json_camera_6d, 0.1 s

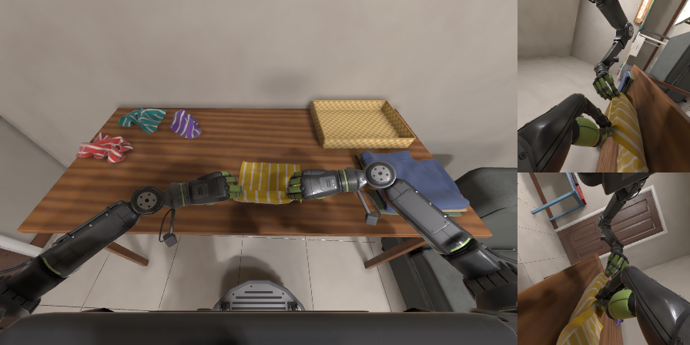R 102 64 559, -52 20 83, -84 3 -54, 0, tips 14 42 124, 22 51 126, 4 49 126, -13 47 122, -28 49 109. L -67 57 552, 52 2 85, -83 25 50, 0, tips 16 -40 125, 21 -53 127, 9 -52 126, -13 -47 122, -28 -49 110. Base. Head 0 52. Camera 1352, 0 -62 -79
{"right": {"position": [0.102, 0.064, 0.559], "rotation": [0.134, 0.979, -0.152, -0.840, 0.031, -0.541], "gripper": 0.000, "thumb": [0.014, 0.042, 0.124], "index": [0.022, 0.051, 0.126], "middle": [0.004, 0.049, 0.126], "ring": [-0.013, 0.047, 0.122], "little": [-0.028, 0.049, 0.109]}, "left": {"position": [-0.067, 0.057, 0.552], "rotation": [0.200, 0.969, -0.147, -0.828, 0.247, 0.503], "gripper": 0.000, "thumb": [0.016, -0.040, 0.125], "index": [0.021, -0.053, 0.127], "middle": [0.009, -0.052, 0.126], "ring": [-0.013, -0.047, 0.122], "little": [-0.028, -0.049, 0.110]}, "base": [0.000, 0.000, 0.000], "head": [0.000, 0.906]}

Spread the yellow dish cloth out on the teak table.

{"right": {"position": [0.102, 0.064, 0.560], "rotation": [0.135, 0.978, -0.157, -0.840, 0.029, -0.541], "gripper": 0.001, "thumb": [0.022, 0.085, 0.096], "index": [0.018, 0.024, 0.111], "middle": [0.005, 0.036, 0.117], "ring": [-0.013, 0.047, 0.122], "little": [-0.028, 0.049, 0.109]}, "left": {"position": [-0.067, 0.057, 0.554], "rotation": [0.200, 0.968, -0.152, -0.828, 0.250, 0.502], "gripper": 0.000, "thumb": [0.022, -0.086, 0.096], "index": [0.018, -0.024, 0.111], "middle": [0.005, -0.039, 0.118], "ring": [-0.013, -0.047, 0.122], "little": [-0.028, -0.049, 0.110]}, "base": [0.000, 0.000, 0.000], "head": [0.002, 0.905]}
